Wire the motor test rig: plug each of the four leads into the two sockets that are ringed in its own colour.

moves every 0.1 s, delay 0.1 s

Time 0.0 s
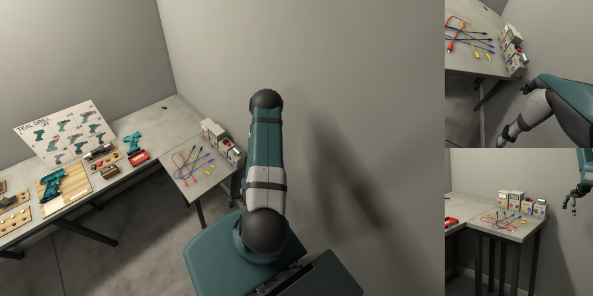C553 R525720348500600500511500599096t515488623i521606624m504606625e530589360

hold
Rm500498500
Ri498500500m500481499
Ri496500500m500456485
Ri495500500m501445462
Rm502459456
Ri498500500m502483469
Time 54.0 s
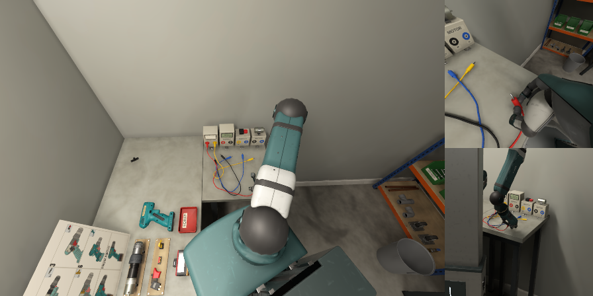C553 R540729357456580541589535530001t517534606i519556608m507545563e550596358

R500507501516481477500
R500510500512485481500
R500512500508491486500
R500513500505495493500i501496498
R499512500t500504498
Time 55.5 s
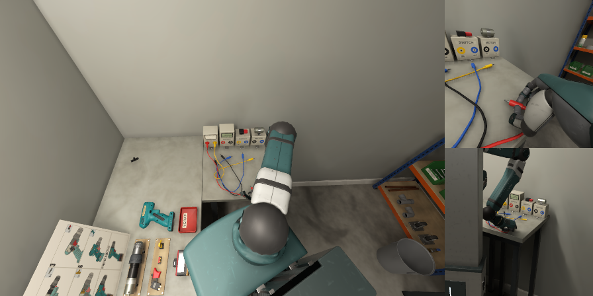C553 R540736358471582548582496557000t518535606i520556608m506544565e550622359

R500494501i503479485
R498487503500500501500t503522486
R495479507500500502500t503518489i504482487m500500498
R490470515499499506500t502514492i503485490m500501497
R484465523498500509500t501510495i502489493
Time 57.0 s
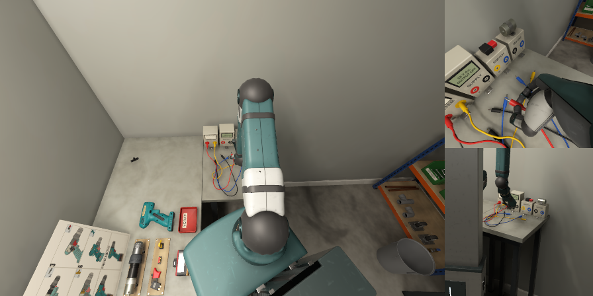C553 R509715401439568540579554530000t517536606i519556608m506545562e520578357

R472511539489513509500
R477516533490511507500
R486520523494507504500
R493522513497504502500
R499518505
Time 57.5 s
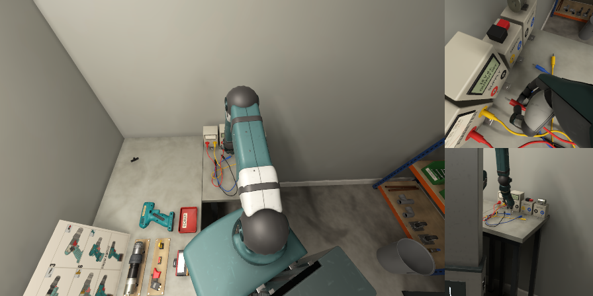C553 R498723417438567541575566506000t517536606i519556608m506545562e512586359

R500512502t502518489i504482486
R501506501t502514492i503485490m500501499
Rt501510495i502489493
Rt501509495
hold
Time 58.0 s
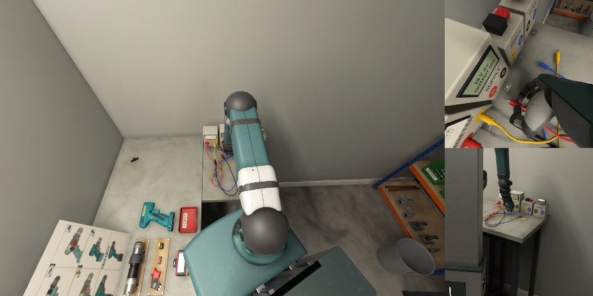C553 R497727419438567541575566505000t517536607i521556608m506546561e511592361

hold
R500500503496500499500t502511494m500499501
R500500507491500499500
R500500511487500498500
R501499512486499498500
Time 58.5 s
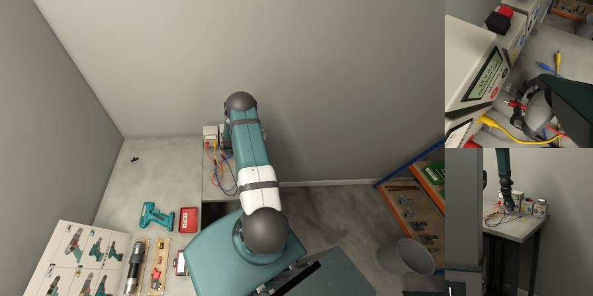C553 R497727420439570536575566500000t516535607i523555608m506545562e511592361

R501498511487499498500
R501498509489500499500t504511494
R500499506493500499500
R500500502
hold
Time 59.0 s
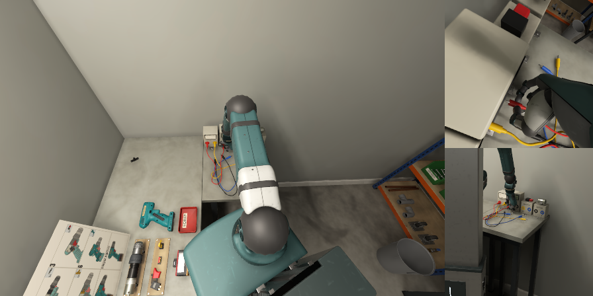C553 R498727424440577522577563488000t517535607i523555608m506545562e512596362

hold
R501500502
R502501504
R502501504
R501500503
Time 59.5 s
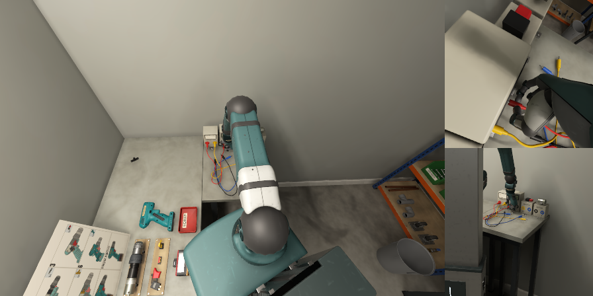C553 R498727425440577522577563489000t517535607i523555608m506545562e512597362

R500500502
R499500502
R499499504t505514492i499487491
R499499504t505516491i499485489
R499499504t505518489i501484488
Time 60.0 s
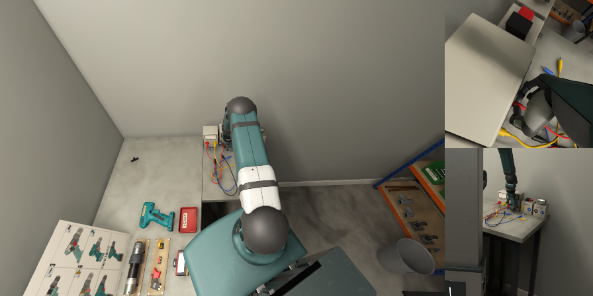C553 R498727426440577522577563489000t517535607i520555608m506545562e512598362

R499500505t505520487i503483488
R500500507t505522486i504482486
R500500508t506523485i505481485
R500500508
R500500507
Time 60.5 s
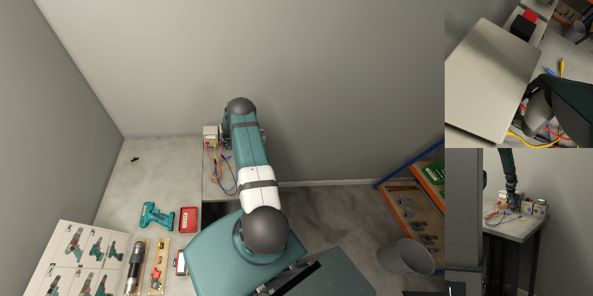C553 R497727428440577522577563489000t518535606i519555608m506545562e512599363

R500499508
R500499510
R499499512
R499499512t504522486i505480485
hold
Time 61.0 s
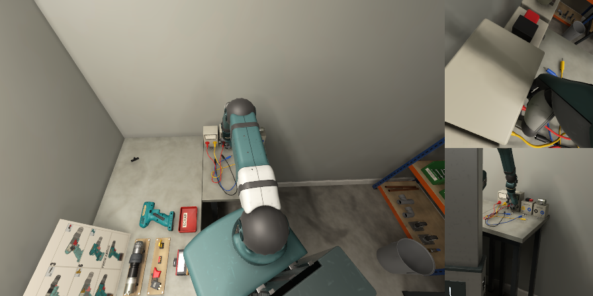C552 R497727430440577522577563489000t517536606i519556608m506545562e512600364

hold
R500500506
R501500502
R501501500
R501501499500500500500
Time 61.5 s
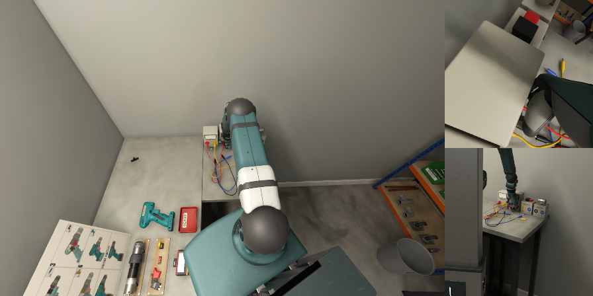C553 R497727429440577522577563489000t516536606i519556608m506545562e512599363

hold
hold
Rt503517490i503484489
Rt501506497i501494497
Rt500499500i499501500
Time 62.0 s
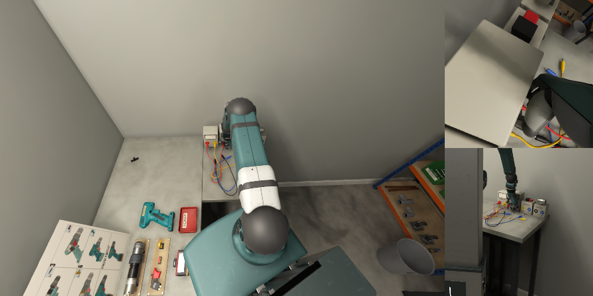C553 R498727429440577522577563489000t516536606i519556608m506545562e512599363

Rt500497500i499503500
Rt501495500i500505500
Rt501492500i499509499m500499505
Rt501494500m500498507
Rt501499501i499504500m500498508
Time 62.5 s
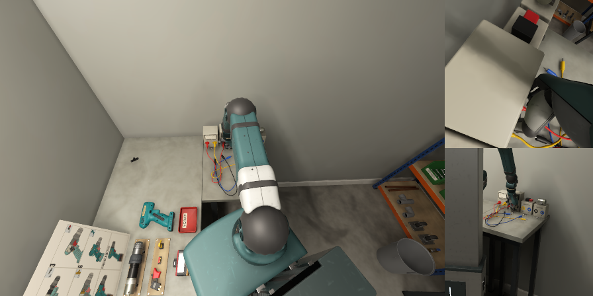C553 R498727429440577522577563489010t516529606i518563608m506544565e512599362

Rt501501500m500500506
Ri500499500m500501505
R501499499
R505494497500501500500
R508490494501502500500
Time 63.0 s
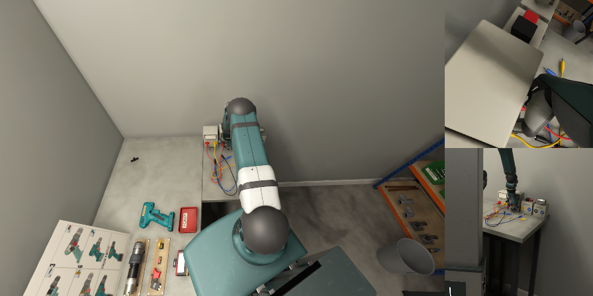C553 R498727428440577522577563489011t517528606i517565608m506544574e512599362

R507491490505501501500
R504495487508500501500
R502498490507500501500
hold
hold
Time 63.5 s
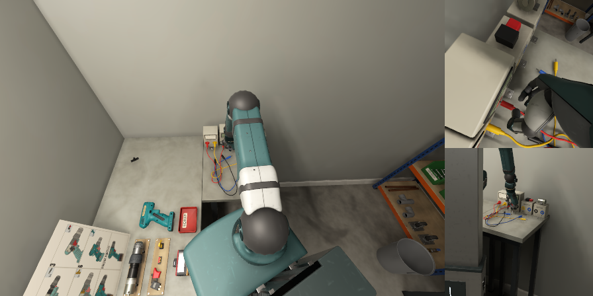C553 R500723424440574530576564493011t517528606i517565608m506544574e513591361

R500500500
Rt500501500
Rt501504499i501496498
Rt500502500i500498500
Rt501505498i501495498m500500499
